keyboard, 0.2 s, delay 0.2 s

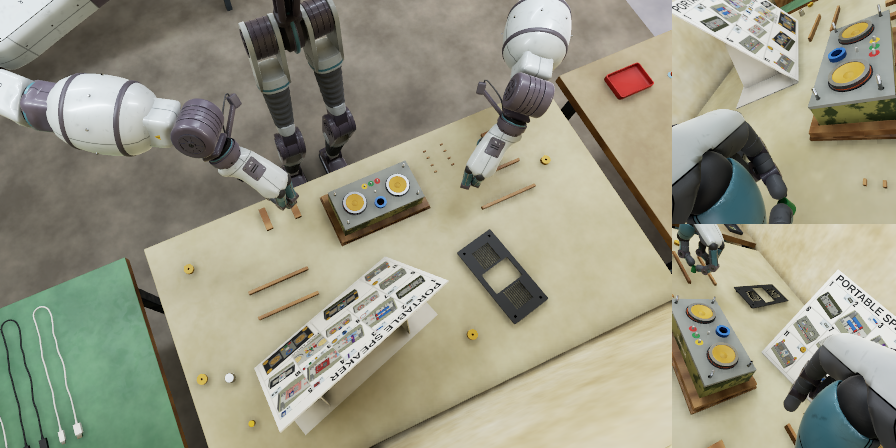R -152 994 395, 0 100 0, 85 0 -52, 38, tips 21 17 153, 21 98 154, 9 54 93. L 334 1126 497, 0 100 1, 47 -1 88, 0, tips 24 -44 133, 27 -71 136, 8 -55 80. Base. Camera 1185, -1 95 31, 100 1 0

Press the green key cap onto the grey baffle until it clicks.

L> a46 r13 s4 q3
